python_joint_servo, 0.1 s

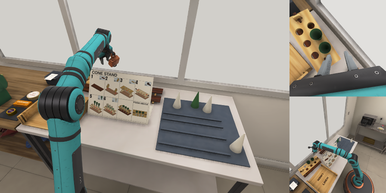R joints -11 20 68 12 68 125, 920 207 229, 36 27 -89, 86 -47 20, 39. Camera -16 -319 700, 77 18 -61, 24 -97 1
arm.servo_j([-0.186, 0.343, 1.184, 0.213, 1.194, 2.181])
arm.gripper.move(0.039)

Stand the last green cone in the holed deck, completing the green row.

arm.servo_j([-0.117, 0.297, 1.208, 0.200, 1.141, 1.920])
arm.gripper.move(0.038)
